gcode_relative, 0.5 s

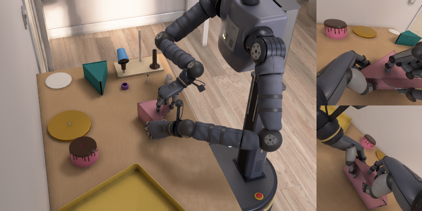R 434 89 942, 25 4 -97, 96 14 25, 16, tips 16 28 123, 16 75 125, 6 43 69, -9 40 62, -22 40 56. L 484 121 899, -11 -75 -65, -99 15 0, 37, tips 15 -17 125, 21 -71 126, 4 -67 125, -13 -62 121, -28 -65 109. Base. Camera 840 1375 2167, -21 -72 -66, -96 28 0

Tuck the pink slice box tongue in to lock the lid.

T1 G91 G1 X0.5 Y0.0 Z0.1 A0.0 B0.0 C0.0 S15.4
T1 M100 (index) -0.7 0.9 -0.1
T2 G91 G1 X0.0 Y0.0 Z0.0 A0.0 B0.0 C0.0 S22.4
